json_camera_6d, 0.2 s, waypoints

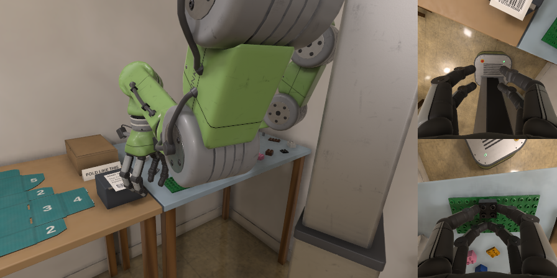R -52 123 923, -3 94 33, -83 16 -54, 25, tips 18 -19 146, 18 22 146, -18 5 146, -18 -5 146. L -156 115 626, -3 94 34, 53 -27 80, 42, tips 18 29 147, 18 -29 147, -18 -29 147, -18 29 147. Base. Camera 467, 3 -94 -34
{"right": {"position": [-0.052, 0.123, 0.923], "rotation": [0.557, 0.295, -0.776, -0.830, 0.159, -0.535], "gripper": 0.025, "thumb": [0.018, -0.019, 0.146], "index": [0.018, 0.022, 0.146], "middle": [-0.018, 0.005, 0.146], "ring": [-0.018, -0.005, 0.146]}, "left": {"position": [-0.156, 0.115, 0.626], "rotation": [-0.845, -0.206, 0.494, 0.534, -0.267, 0.802], "gripper": 0.042, "thumb": [0.018, 0.029, 0.147], "index": [0.018, -0.029, 0.147], "middle": [-0.018, -0.029, 0.147], "ring": [-0.018, 0.029, 0.147]}, "base": [0.000, 0.000, 0.000]}

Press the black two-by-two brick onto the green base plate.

{"right": {"position": [-0.053, 0.125, 0.924], "rotation": [0.556, 0.298, -0.776, -0.831, 0.159, -0.534], "gripper": 0.010, "thumb": [0.018, 0.008, 0.132], "index": [0.018, -0.018, 0.124], "middle": [-0.018, -0.032, 0.119], "ring": [-0.018, 0.032, 0.119]}, "left": {"position": [-0.156, 0.115, 0.626], "rotation": [-0.845, -0.205, 0.494, 0.534, -0.266, 0.802], "gripper": 0.041, "thumb": [0.018, 0.029, 0.147], "index": [0.018, -0.028, 0.147], "middle": [-0.018, -0.028, 0.147], "ring": [-0.018, 0.028, 0.147]}, "base": [0.000, 0.000, 0.000]}
